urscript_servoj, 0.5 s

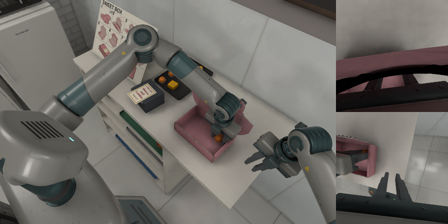R joints 98 56 -82 112 -73 89 -121, 541 -252 112, 0 26 -97, -1 -97 -26, 22. L joints 109 3 -110 92 -81 70 -94, 594 -87 20, 15 0 -99, -1 -100 0, 46. Torso joints 558. Camera 128 -266 819, 41 43 -80, 72 -69 0
servoj([1.7030, 0.9804, -1.4333, 1.9626, -1.2707, 1.5456, -2.1191]) # right
rq_move(211) # right
servoj([1.8953, 0.0490, -1.9276, 1.6143, -1.4079, 1.2207, -1.6422]) # left
rq_move(164) # left
set_torso([0.558])

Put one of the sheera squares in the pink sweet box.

servoj([1.7036, 0.9795, -1.4333, 1.9630, -1.2708, 1.5459, -2.1179]) # right
servoj([1.9800, 0.1120, -1.8619, 1.6348, -1.3279, 1.3012, -1.6954]) # left
